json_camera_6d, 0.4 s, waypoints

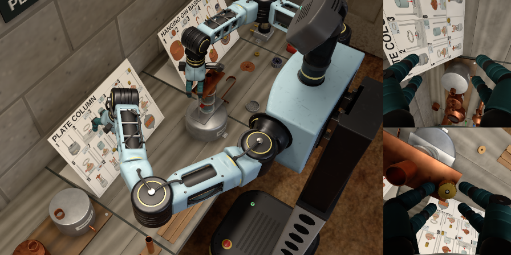R 13 -131 1413, 0 58 81, -8 81 -58, 32, tips 18 -24 130, 19 24 131, -19 25 131, -19 -25 131. L -248 22 1274, -32 42 85, 77 64 -3, 79, tips 19 48 131, 19 -47 131, -19 -48 131, -19 48 131. Base. Camera 1358, 0 -58 -82
{"right": {"position": [0.013, -0.131, 1.413], "rotation": [0.997, 0.066, -0.046, -0.081, 0.812, -0.578], "gripper": 0.032, "thumb": [0.018, -0.024, 0.130], "index": [0.019, 0.024, 0.131], "middle": [-0.019, 0.025, 0.131], "ring": [-0.019, -0.025, 0.131]}, "left": {"position": [-0.248, 0.022, 1.274], "rotation": [0.555, -0.642, 0.528, 0.768, 0.640, -0.030], "gripper": 0.079, "thumb": [0.019, 0.048, 0.131], "index": [0.019, -0.047, 0.131], "middle": [-0.019, -0.048, 0.131], "ring": [-0.019, 0.048, 0.131]}, "base": [0.000, 0.000, 0.000]}

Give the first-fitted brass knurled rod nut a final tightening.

{"right": {"position": [0.017, -0.167, 1.384], "rotation": [0.978, 0.176, -0.116, -0.210, 0.796, -0.567], "gripper": 0.032, "thumb": [0.018, -0.025, 0.130], "index": [0.019, 0.024, 0.131], "middle": [-0.019, 0.025, 0.131], "ring": [-0.019, -0.024, 0.131]}, "left": {"position": [-0.248, 0.022, 1.274], "rotation": [0.555, -0.642, 0.529, 0.768, 0.640, -0.029], "gripper": 0.079, "thumb": [0.019, 0.048, 0.131], "index": [0.019, -0.048, 0.131], "middle": [-0.019, -0.048, 0.131], "ring": [-0.019, 0.048, 0.131]}, "base": [0.000, 0.000, 0.000]}
